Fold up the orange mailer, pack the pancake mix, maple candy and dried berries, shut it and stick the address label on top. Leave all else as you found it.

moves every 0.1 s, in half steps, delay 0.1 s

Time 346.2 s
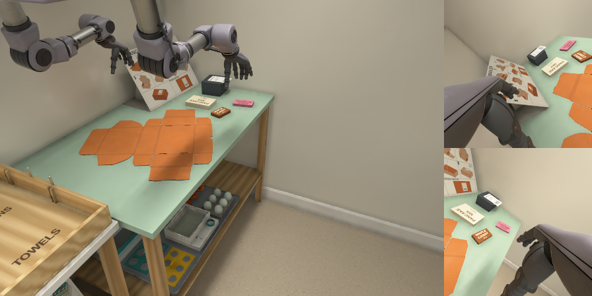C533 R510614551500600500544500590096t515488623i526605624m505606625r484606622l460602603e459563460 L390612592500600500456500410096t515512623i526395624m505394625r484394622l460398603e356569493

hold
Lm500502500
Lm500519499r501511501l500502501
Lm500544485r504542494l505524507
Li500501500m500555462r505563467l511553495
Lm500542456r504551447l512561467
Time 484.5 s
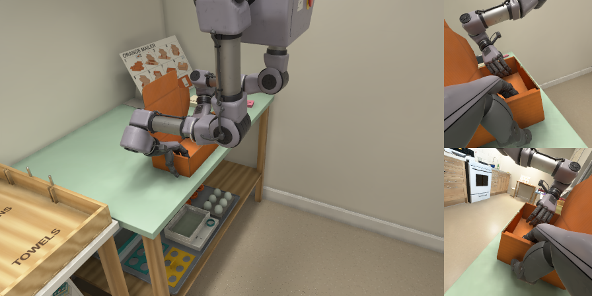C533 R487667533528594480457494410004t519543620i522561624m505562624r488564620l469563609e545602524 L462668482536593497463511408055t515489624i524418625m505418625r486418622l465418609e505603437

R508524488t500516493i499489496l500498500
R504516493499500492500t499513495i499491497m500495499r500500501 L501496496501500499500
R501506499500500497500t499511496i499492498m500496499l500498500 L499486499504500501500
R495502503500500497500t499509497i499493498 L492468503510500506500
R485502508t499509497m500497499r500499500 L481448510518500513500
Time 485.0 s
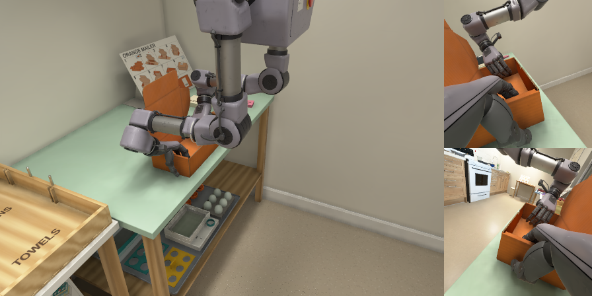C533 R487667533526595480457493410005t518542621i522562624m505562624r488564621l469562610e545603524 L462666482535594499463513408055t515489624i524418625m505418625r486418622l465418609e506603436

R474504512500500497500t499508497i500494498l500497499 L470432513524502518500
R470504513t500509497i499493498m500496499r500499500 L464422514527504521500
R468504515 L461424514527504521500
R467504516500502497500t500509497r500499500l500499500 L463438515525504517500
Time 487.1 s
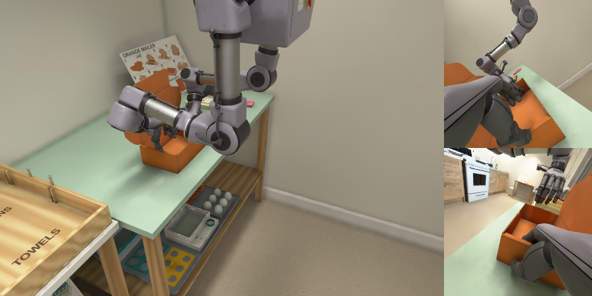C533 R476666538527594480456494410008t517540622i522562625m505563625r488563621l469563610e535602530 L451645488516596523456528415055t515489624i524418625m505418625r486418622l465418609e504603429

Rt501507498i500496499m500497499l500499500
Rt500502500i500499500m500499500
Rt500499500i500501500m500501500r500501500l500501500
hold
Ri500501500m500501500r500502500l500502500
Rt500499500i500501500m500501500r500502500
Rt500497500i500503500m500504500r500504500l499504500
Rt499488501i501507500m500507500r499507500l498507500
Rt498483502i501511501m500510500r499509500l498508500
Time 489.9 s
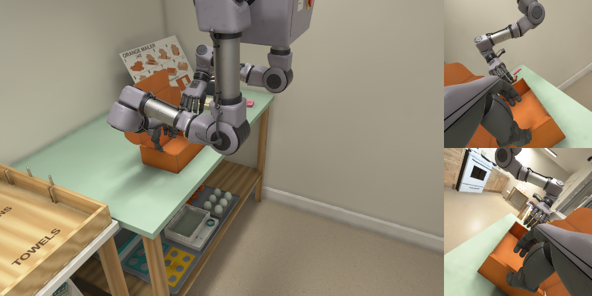C533 R474644540493598481463479409039t515520624i523574626m505574625r487574621l466575610e550603530 L451645488516596523456528415055t515489624i524418625m505418625r486418622l465418609e504603429

hold
hold
R505500507501502499500 L501498493500496500500
R526494534510522495500 L500482455501476501500
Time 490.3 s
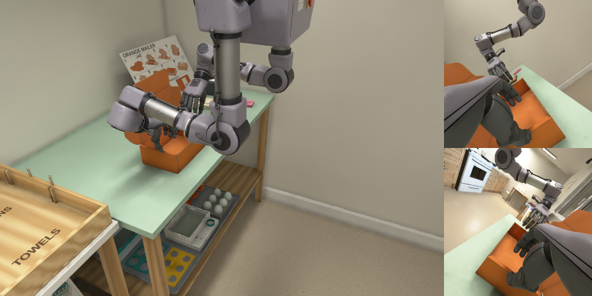C533 R474643540493598480463479410039t515520624i523574626m505574625r487574621l466575610e551603530 L451644488516596523456528414055t515489624i524418625m505418625r486418622l465418609e504603429

R551488564519542488500 L502464413506452502500
R561490573522552482500 L509454388507442501500
R551492575520556480500t500498500i500501500m500501500r500502500l500501500 L507452389509440502500
R533494572514556478500t500494500i500505500m500505500r500505500l499505500 L501454408509446502500
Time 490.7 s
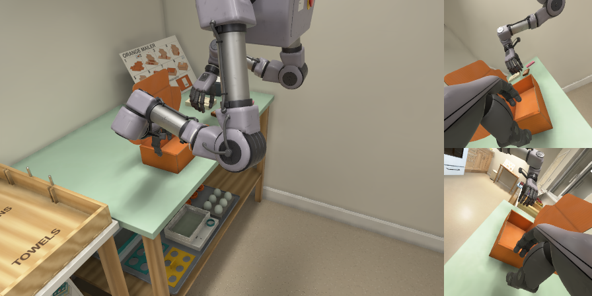C533 R485641555500600495433496426040t515520624i523575626m505574625r487575621l466575610e568601538 L451636468504595530490530405055t515489624i524418625m505418625r486418622l465418609e510589387

R520498568510554474500t500491500i501508500m500508500r499508500l498508500 L504462423507454501500
R507502562505554473500t500489500i501510500m500511500r499510500l498509500 L504474445504468501500
R496504558503556473500t500489500i501511500m500511500r499511500l498509499 L502482464504480501500
R494506558503558473500t500489500i501511500m500511500r499511500l498508498 L502490483503488503500
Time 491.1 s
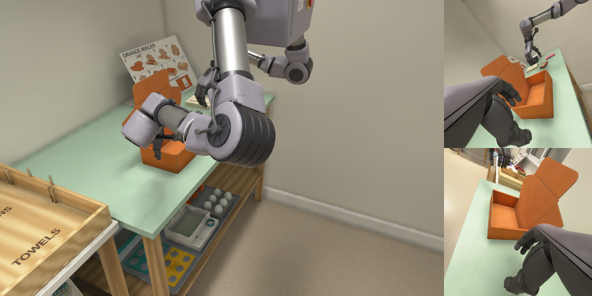C533 R488641568518598495410514458062t515508624i524585626m505586625r486586622l464586610e570599545 L451630455496594533513534407055t515489624i524418625m505418625r486418622l465418609e506563361

R492508554503556473500t500489500i501511500m500511500r499511500l498509497 L501496493
R490508553503556476500t500488500i501510500m500511500r499510500l498510496
R489506552504558477500t500489500i501509500m500511500r499511500l498509496
R489506549506560478500t500489499i501508499m500511500r499511500l498508496
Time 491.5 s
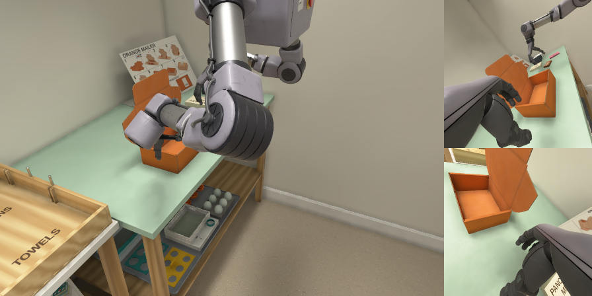C533 R486643579531594487405531497091t515494624i525600626m505600625r485599622l461597605e563601548 L451629455494594534515534407055t515489624i524418625m505418625r486418622l465418609e506561360

R489506549506558481500t500491497i501509497m500510498r499510498l499506496
R487508548507558483500l499505497
R486508549509558484500
R484508548509560487500i501505498
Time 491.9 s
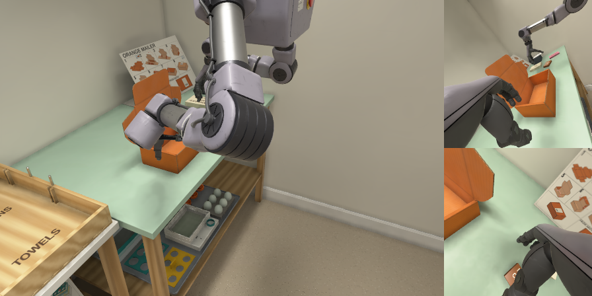C533 R484644588535590476417542537096t515485622i526605625m505609624r484609620l460604601e555601550 L451629455494594534515534407055t515489624i524418625m505418625r486418622l465418609e506561360

R486506552511560488500
R487506550514560491500
R486506549515560492500
R483508549517560493500
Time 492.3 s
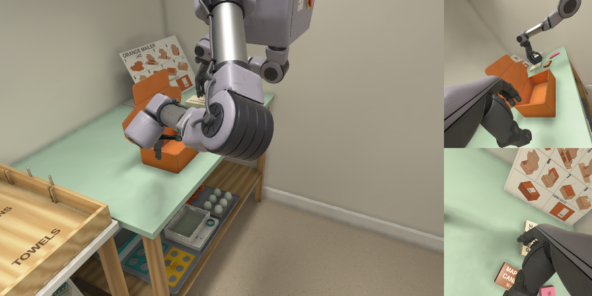C533 R481645599529590469444542571096t515485621i526607624m505610624r484609620l460605601e548601551 L451629455494594534515534407055t515489624i524418625m505418625r486418622l465418609e506561360

R483506552518558495500
R483506552521558497500
R483506552524558500500
R482506551526558501500
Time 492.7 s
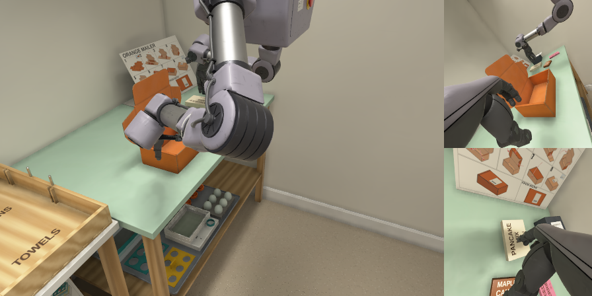C533 R477647610519594472481532593096t515485621i526607624m505610624r484609620l460605601e540601553 L451629455494594534515534407055t515489624i524418625m505418625r486418622l465418609e506561360

R480506549526556504500
R480508547529554507500
R480508547530552508500
R481506539529546507500
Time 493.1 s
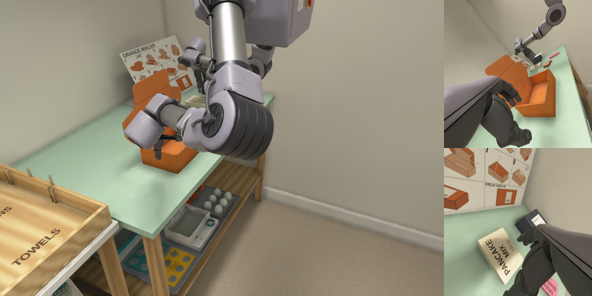C533 R473648620506599486518513598096t515485621i526607624m505610624r484609620l460605601e531599554 L451629455494594534515534407055t515489624i524418625m505418625r486418622l465418609e506561360

R481504534524540506500
R486504522517528505500
R492502515513516503500
R496502507507508501500
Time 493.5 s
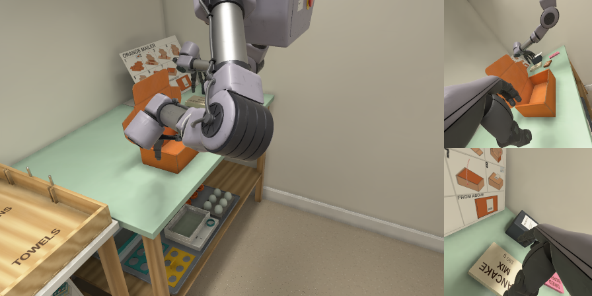C533 R470649626501600499539501592096t515485621i526607624m505610624r484609620l460605601e525598554 L451629455494594534515534407055t515489624i524418625m505418625r486418622l465418609e506561360

R499502501501504501500
hold
hold
hold
hold
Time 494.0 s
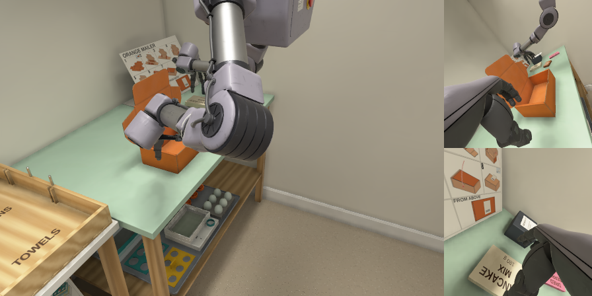C533 R469649627500600500540500591096t515485621i526607624m505610624r484609620l460605601e525598554 L451629455494594534515534407055t515489624i524418625m505418625r486418622l465418609e506561360

R504532501
R507566501
R508580499
R503572500t500501501i500496501m500499501r500500501l500498501
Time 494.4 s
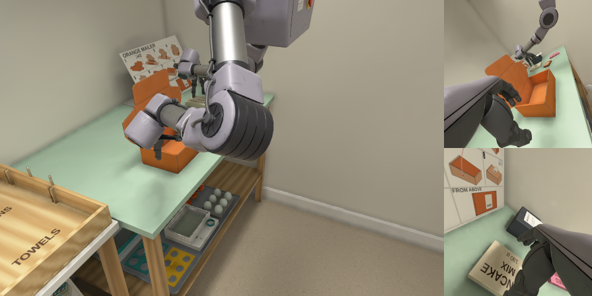C533 R471660627500600499540500592096t515485621i526608624m505610624r484609620l460605601e524597554 L451629454494594534515534407055t515489624i524418625m505418625r486418622l465418609e506561360

R500556500t500505502i499493502m500495502r500496502l501496503
R499540499t500508503i499491502m500492502r501492502l501494504
R499522499t500510502i499493500m500489501r501490501l502493504
R500510497t500509501i501506498m500489500r501489500l502493504
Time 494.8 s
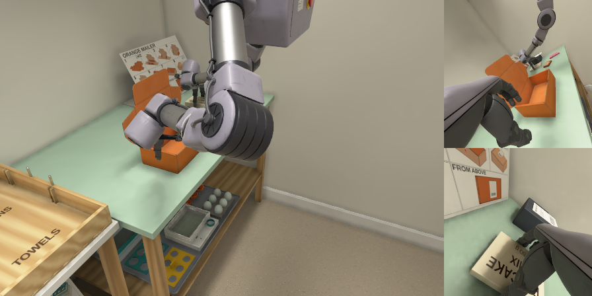C533 R470668627500600500540500591095t515490623i525597627m505602625r484602622l461599605e522597555 L451629455494594534515534407055t515489624i524418625m505418625r486418622l465418609e506561360

R501504499t500497499m500489500r501490500l502493503
Rt500505502i500500501m500501501r500499500l500499500
Rt500519504i499489503m500499501r500501500
Rt501533503i499483503m500497500
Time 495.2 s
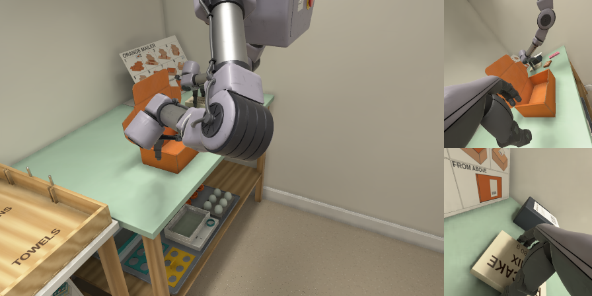C533 R471669627500600500540500592091t515492624i525600626m505597626r485597622l462594607e522597555 L451629455494594534515534407055t515489624i524418625m505418625r486418622l465418609e506561360

Ri499486503m500494500r500495501
R501498501t501530502i499482501m500489499r501492501l500499501
R501480501t501527502i499480501m500487499l501497502
R500460500
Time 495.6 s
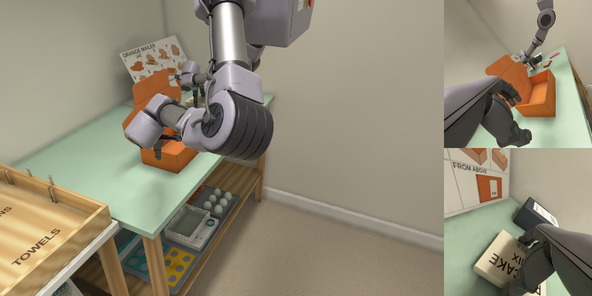C533 R471668627500600500540500591086t514496625i525596626m505597626r485597622l462594607e522597555 L451629455494594534515534407055t515489624i524418625m505418625r486418622l465418609e506561360

R499434501t502529502i499486501
R499418501
R499408501
R499414501
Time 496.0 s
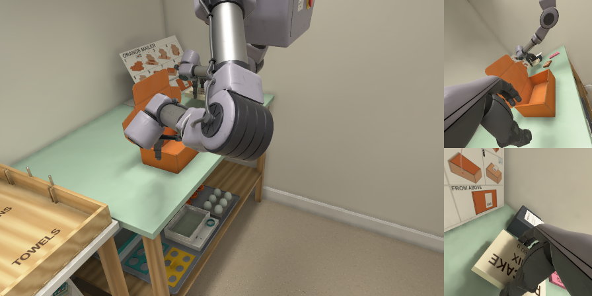C533 R471652627500600500540500591086t515495625i525596626m505596626r485596622l462592608e526598554 L451629455494594534515534407055t515489624i524418625m505418625r486418622l465418609e506561360

R500446500
hold
R500498500
hold
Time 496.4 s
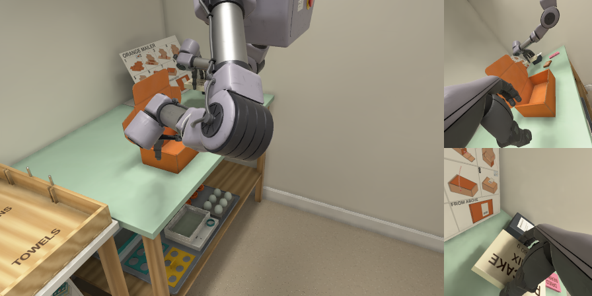C533 R471645627500600500540500592086t515495625i525596626m505596626r485596622l462592608e526598554 L451629454494594534515534407055t515489624i524418625m505418625r486418622l465418609e506561360

hold
hold
R538492491
R574484480
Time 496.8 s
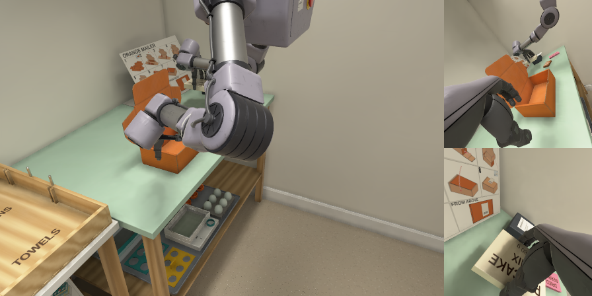C533 R473644626500600500540500591086t515495625i525596626m505596626r485596622l462592608e529599554 L451629455494594534515534407055t515489624i524418625m505418625r486418622l465418609e506561360

R596482467t500529503i499486502m500490500
R584482462
R551488473
hold
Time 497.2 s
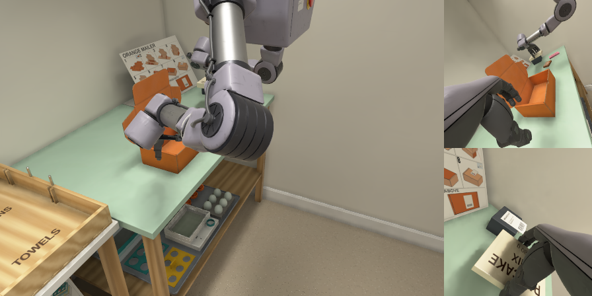C533 R489641619500600500540500592088t515494625i525597626m505597626r485597622l462592608e546602550 L451629454494594534515534407055t515489624i524418625m505418625r486418622l465418609e506561360

hold
hold
B499500501
B494503507
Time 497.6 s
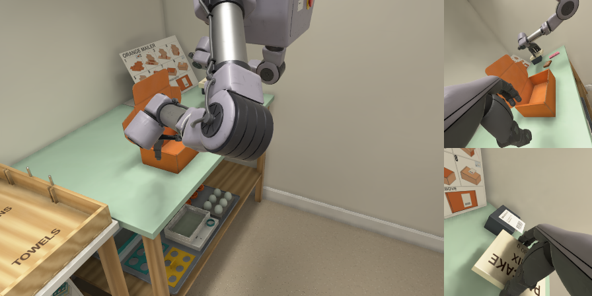C533 R489641619500600500540500592088t515494625i525597626m505597626r485597622l462592608e546602550 L451629454494594534515534407055t515489624i524418625m505418625r486418622l465418609e506561360

B485508520
B473514534
B462519548
B452524559
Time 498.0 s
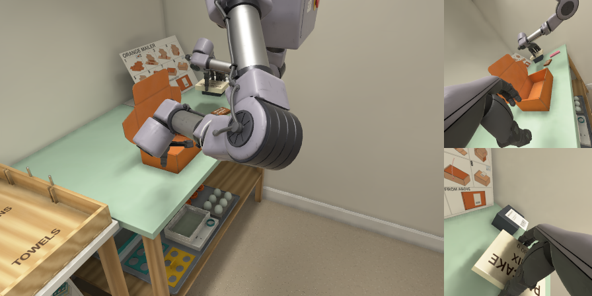C533 R483641607500600500532500595088t515494625i525597626m505597626r485597622l462592608e546602542 L460629439491594533523534409055t515489624i524418625m505418625r486418622l465418609e523561349

B445526568
B442527572
B441527573
B442527572
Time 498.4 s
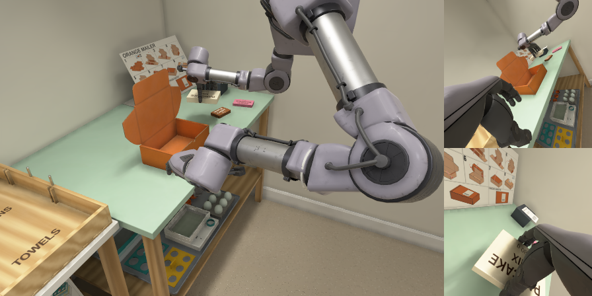C533 R476641574500600500512500599088t515494625i525597626m505597626r485597622l462592608e550602523 L488629405485594531541534416055t515489624i524418625m505418625r486418622l465418609e567561330

Rt499529503i500485502m500489500 B444526569
B450524563
B459520552
Rt501529503i500486502r500494501 B468516540
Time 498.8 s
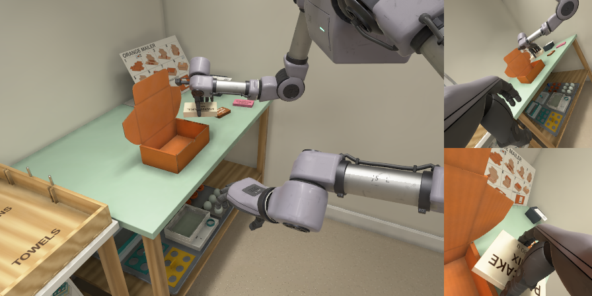C533 R476642544501600500494500600088t514494625i525596626m505596626r485597622l462592608e557602508 L518629380479594527556534425055t515489624i524418625m505418625r486418622l465418609e610561321

Ri500486502 B479511526
Ri500486502 B491505512
Ri500485502r500494500
Ri500485501
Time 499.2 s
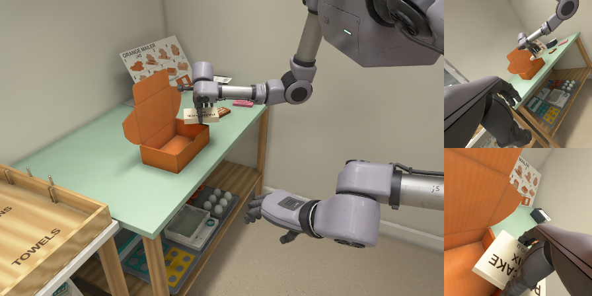C533 R476641536500600500489500599088t514495625i525597626m505597626r485597622l462592608e560602504 L526629375478594526560534428055t515489624i524418625m505418625r486418622l465418609e621561320

hold
hold
hold
hold
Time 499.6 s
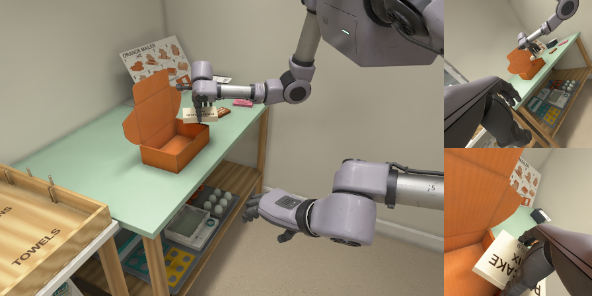C533 R476641537500600500489500599087t514495625i525597626m505597626r485597622l462592608e560602505 L526629375478594526560534428055t515489624i524418625m505418625r486418622l465418609e621561320

R485500487497478497500
R470502471493456496500
R459502461493444496500t502528503i500485502r500493501
R459502461494444498500i500485502r500493501
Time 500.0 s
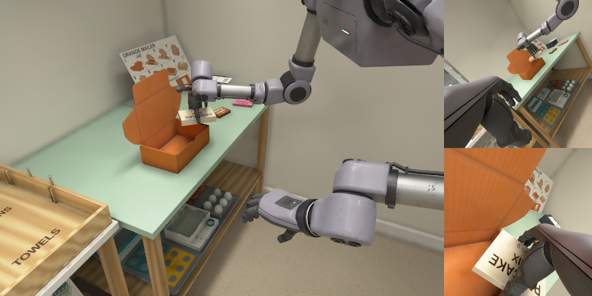C533 R471642531503600496464504593087t514495625i525597626m505597626r485597622l462592608e560602503 L526629375478594526560534428055t515489624i524418625m505418625r486418622l465418609e621561320

R458504460496444499500i500485502r500493501
R458504457497444503500i500485502
R456504453499444504500i500485502r500494501
R456504450502444507500i500485502
